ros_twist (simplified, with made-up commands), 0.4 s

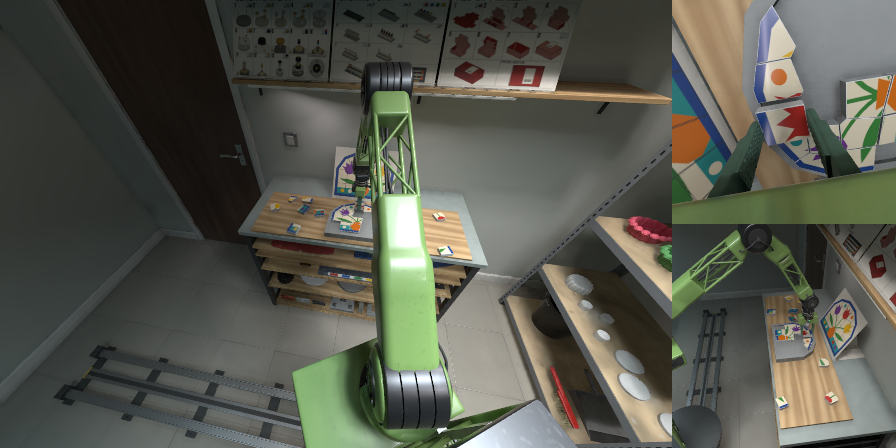R 860 -279 953, 0 -1 -100, -87 50 -1, 55. Base. Camera 17 167 1740, 67 -24 -70, -34 -94 0

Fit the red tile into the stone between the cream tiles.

twist: {linear: {x: 0.001, y: 0.002, z: -0.014}, angular: {x: 0.00, y: 0.00, z: 0.00}}
gripper: {position: 0.044}
cmd_vel: {linear: {x: 0.000, y: 0.000}, angular: {z: 0.000}}
